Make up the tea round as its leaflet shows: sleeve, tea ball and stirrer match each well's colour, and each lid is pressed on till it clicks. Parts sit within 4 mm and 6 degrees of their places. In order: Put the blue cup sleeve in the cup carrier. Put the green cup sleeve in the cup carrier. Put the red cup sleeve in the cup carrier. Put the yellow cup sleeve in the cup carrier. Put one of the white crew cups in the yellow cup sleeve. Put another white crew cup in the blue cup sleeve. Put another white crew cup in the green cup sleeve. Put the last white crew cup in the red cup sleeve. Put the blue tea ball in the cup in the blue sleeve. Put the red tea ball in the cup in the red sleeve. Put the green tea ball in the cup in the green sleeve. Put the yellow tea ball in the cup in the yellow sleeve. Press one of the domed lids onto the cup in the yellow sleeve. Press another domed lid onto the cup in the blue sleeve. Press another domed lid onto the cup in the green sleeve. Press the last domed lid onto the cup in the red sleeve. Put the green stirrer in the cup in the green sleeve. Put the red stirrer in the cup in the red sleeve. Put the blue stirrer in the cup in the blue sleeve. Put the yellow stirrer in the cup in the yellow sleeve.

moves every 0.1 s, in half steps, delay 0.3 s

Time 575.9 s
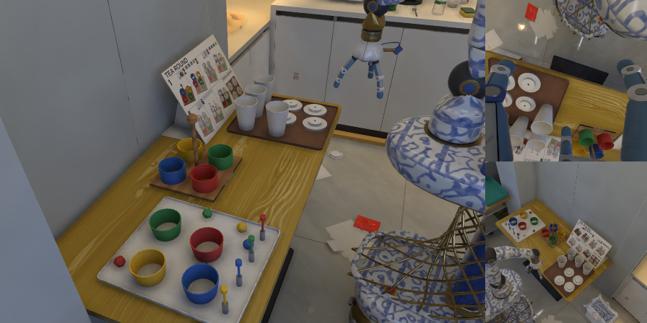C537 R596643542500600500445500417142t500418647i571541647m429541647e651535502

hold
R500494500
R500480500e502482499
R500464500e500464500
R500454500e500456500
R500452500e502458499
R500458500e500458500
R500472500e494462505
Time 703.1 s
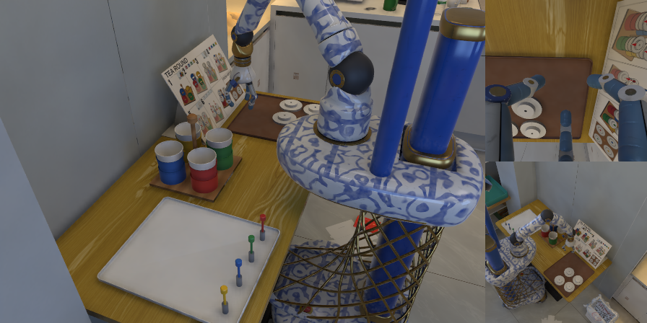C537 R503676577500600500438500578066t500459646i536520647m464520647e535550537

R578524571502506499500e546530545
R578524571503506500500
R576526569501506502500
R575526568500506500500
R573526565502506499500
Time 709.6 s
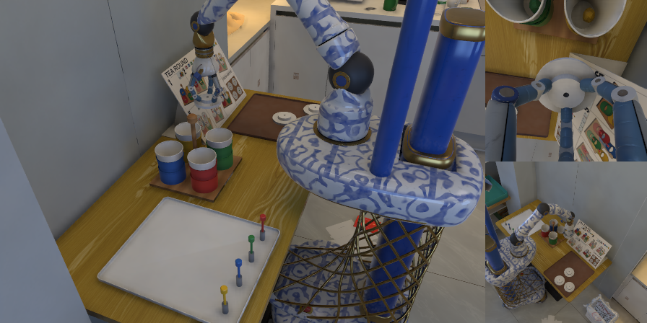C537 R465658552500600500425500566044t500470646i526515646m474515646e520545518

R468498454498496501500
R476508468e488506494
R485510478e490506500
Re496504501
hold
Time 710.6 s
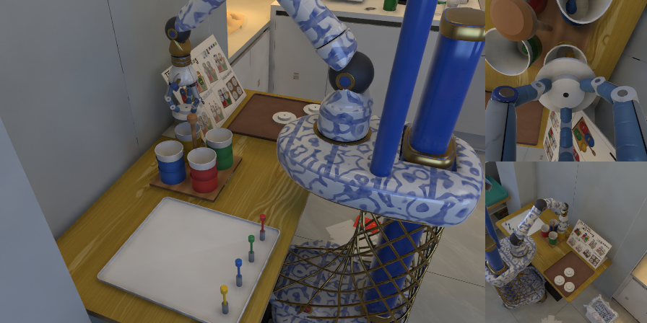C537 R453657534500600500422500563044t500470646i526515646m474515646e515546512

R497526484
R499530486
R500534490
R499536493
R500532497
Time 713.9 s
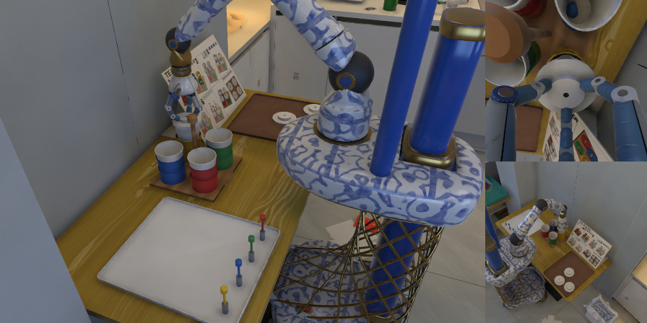C537 R453663531500600500422500563044t500470646i526514646m474516646e513549511

R499530498
R500528500
R500522500
R502512499
hold
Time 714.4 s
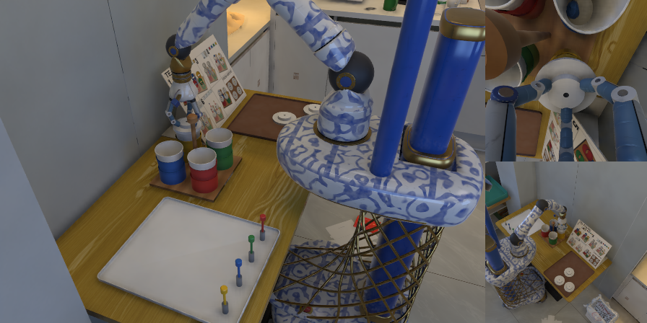C537 R452669530500600500422500563044t500470646i526514646m474516646e510552512

R500504500
hold
Rt500513496i484492494m516489494
Rt500504499i494497499m506496499
Rt500499500i501500500m499500500
Rt500499500i501500500m499501500
Rt500498500i502501500m499501500
Rt500498500i502501500m498501500
Rt500495500i505503500m495503500
Rt500493501i506504501m494503501
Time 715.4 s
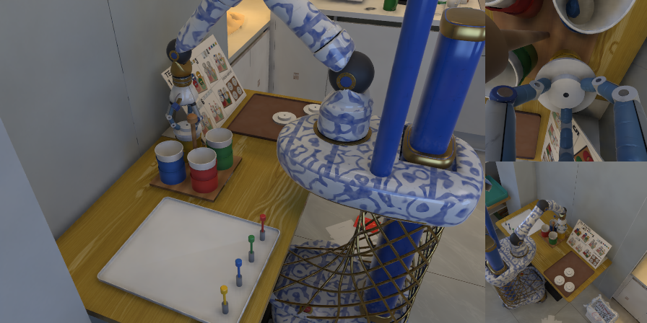C537 R453671530500600500422500563049t500467646i528516646m473517646e509553512

Rt500492501i507504501m493503501
Rt500493501i507504501m493503501
R500502500t500494501i506504501m493503501
R501486502
R505468503t500499501i502502501m497501501
R524462517t500506499i493496499m507496499
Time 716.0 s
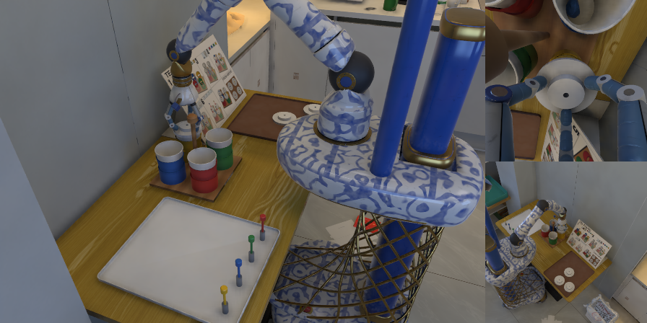C537 R453671530500600500422500563062t500460646i534519646m467519646e509553512

R546470532t500513497i484491496m517491496
R564486548t500502500i499499500m502499500
R579502557t500497501i504502501
R586514562
R588518565
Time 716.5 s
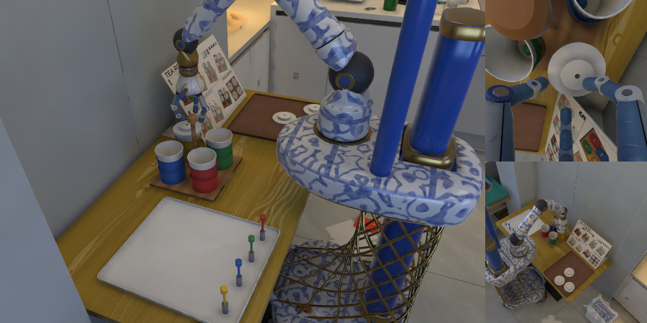C537 R461664537499600500422500563046t500467645i526515645m474515645e517546514

R590522564
R590526564
R588528565
R588528565
R590530564
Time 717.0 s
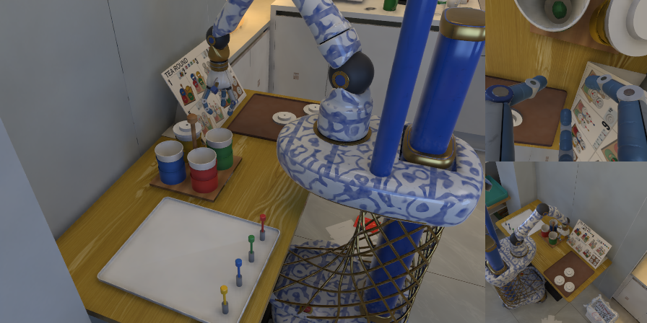C537 R485669554499600500422500563060t500462647i533519646m467519647e527544524

R589532562500500497500
R587532563
R589532562
R589532562e551524551
R586534562
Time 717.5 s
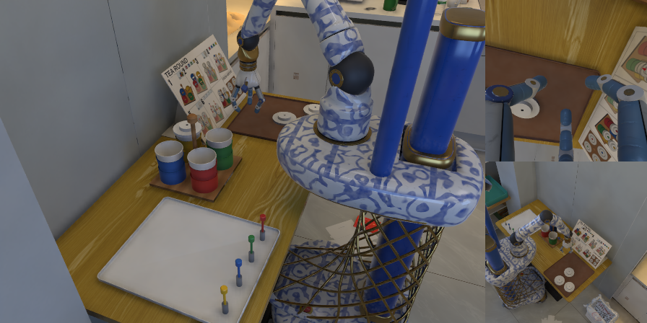C537 R508678571500600499422500563060t500462647i533519646m467519647e537548537

R582534560
R575534552
R565532545
R554530539
R538528528
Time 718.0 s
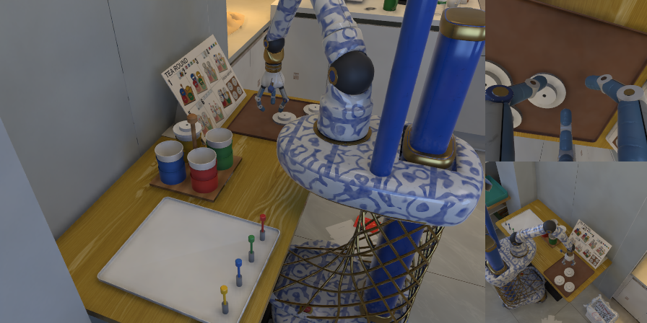C537 R530687588500600499422500563060t500462647i533519646m467519647e551556549

R525524518
R513514510
hold
hold
hold
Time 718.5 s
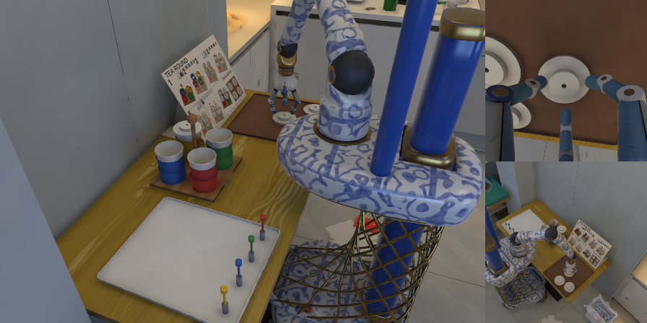C537 R540694595500600499422500563060t500462647i533519646m467519647e556562555

R499508498t500497500i502501500m497502500
R500518500
R500522500t500498500i502501500
R500524500
R498522501
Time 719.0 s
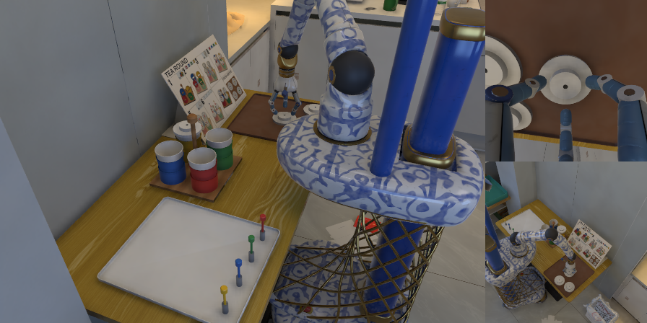C537 R540696595500600500422500563064t500460647i534520646m465520647e556563556

R500516500
R500508500
hold
hold
Rt500503500i498499500m502499500
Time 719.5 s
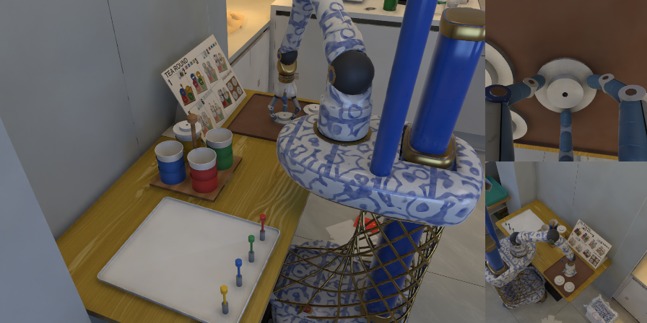C537 R540701595500600500422500563066t500459647i535520646m464520647e555567558

Rt500509500i493496500m507496500
Rt500512500i490494500m510494500
Rt500502500i497498500m503498500
Rt500507497i490494497m510494497
Rt500513495i484491493m517491493
R499498498t500519493i478488490m522487490
R499482498i480489491
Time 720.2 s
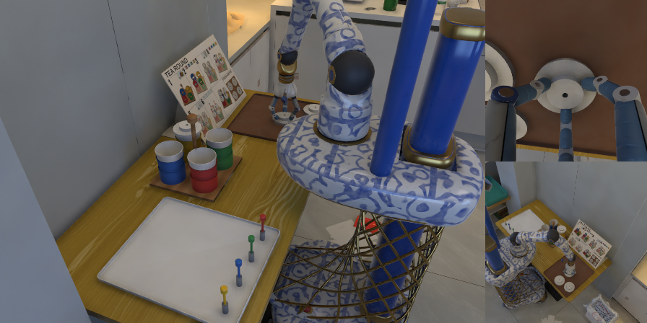C537 R540701595500600500422500563050t500467647i528516646m471516647e555567558

R496464498500498500500t500517494m520488491
R479452493i480488492
R456450487500496500500
R432452480500494500500
R419454476500494500500
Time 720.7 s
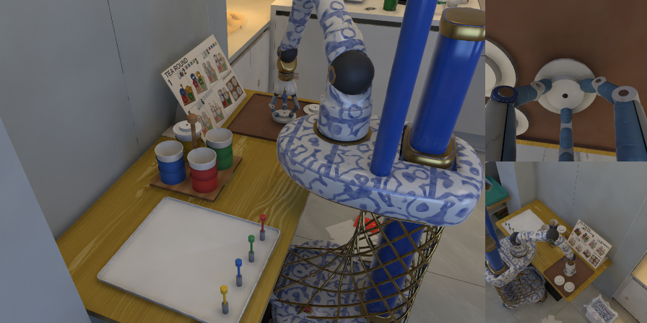C537 R539696594500600500422500562044t500470646i526515645m474516645e555562555

R408456472500494500500
R401456469500494500500
R401458469500492500500
R401458469500492500500
R401458469498492501500
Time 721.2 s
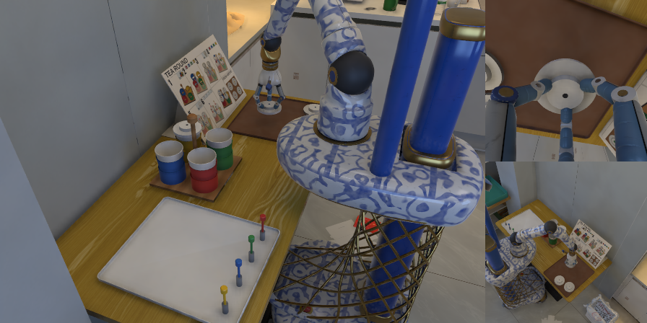C537 R518683588500600500419500558044t500470646i526515646m474516645e543554546

R401458469498492501500
R400458468500492500500
R403458465500490500500m519487491
R405456458500490500500
R411456451500492500500
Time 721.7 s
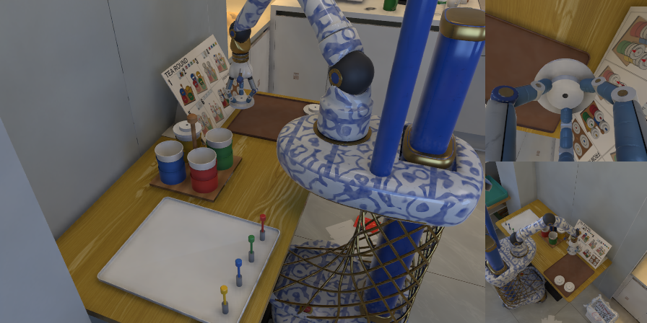C537 R492671579500600500414500552044t500470646i526515646m474516645e532551537

R421454437500490500500
R430454426498490501500
R441456417498492501500
R451458411500492500500
R456458407500490500500
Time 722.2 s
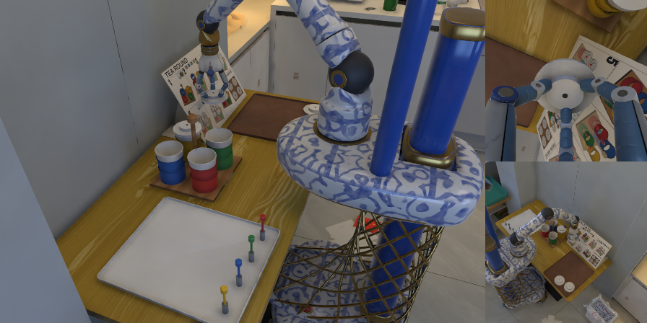C537 R468659565500600500410500544044t500470646i526515646m474515645e523549527

R458458406500490500500
R456458404500492500500
R456458404498492501500e494488464
R456458407498492501500e492492468
R456460407499492498500
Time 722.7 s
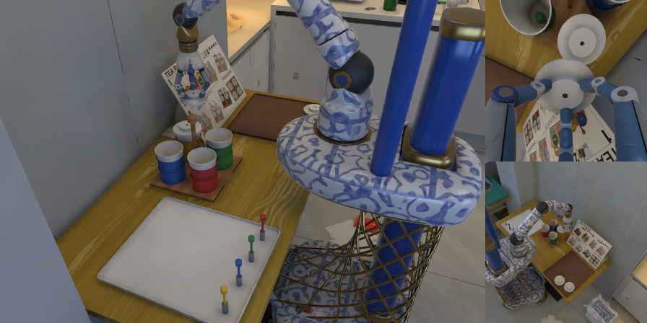C537 R456648541500600501407500536044t500470646i526515646m474515645e521543514

R455468403499492498500
R458484406498492501500i481487491
R465522425498492501500
R476558448500494500500
R486572473500494500500
